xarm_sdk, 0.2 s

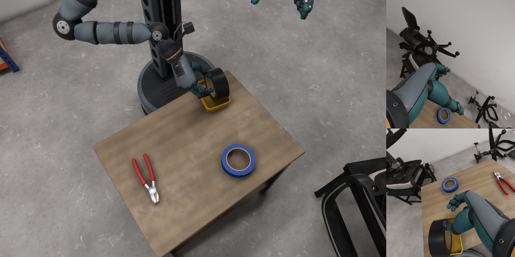R 362 -101 156, 24 69 -68, 81 -53 -24, 35, tips 15 22 124, 23 71 125, 7 72 125, -10 40 66, -21 39 59. L 448 28 453, 57 -74 -35, -80 -60 -3, 96, tips 15 12 123, 21 -106 124, 4 -106 125, -13 -107 122, -28 -104 102. Camera 797 -462 900, -39 27 -88, 57 82 0
right.set_servo_cartesian([362.1, -100.8, 156.1, -160.3, -43.4, 43.3])
right.set_gripper_position(306)
right.move_thumb(15.1, 22.0, 124.4)
right.move_index(23.3, 71.5, 125.1)
right.move_middle(6.6, 71.6, 125.3)
right.move_ring(-9.5, 40.3, 65.5)
right.move_little(-20.9, 39.4, 59.2)
left.set_servo_cartesian([447.6, 28.1, 452.8, -175.6, -69.6, -57.1])
left.set_gripper_position(850)
left.move_thumb(15.0, 12.0, 123.1)
left.move_index(21.1, -105.6, 124.2)
left.move_middle(4.0, -106.2, 125.3)
left.move_ring(-12.6, -106.9, 121.5)
left.move_little(-28.2, -104.4, 102.2)

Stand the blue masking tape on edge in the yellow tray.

right.set_servo_cartesian([392.0, -105.8, 158.5, -169.2, -39.0, 52.7])
right.set_gripper_position(307)
right.move_thumb(14.7, 22.6, 124.4)
right.move_index(23.3, 71.1, 125.1)
right.move_middle(6.6, 71.7, 125.3)
right.move_ring(-9.6, 40.2, 65.4)
right.move_little(-21.4, 39.3, 58.6)
left.set_servo_cartesian([447.4, 27.9, 453.0, -175.5, -69.7, -57.3])
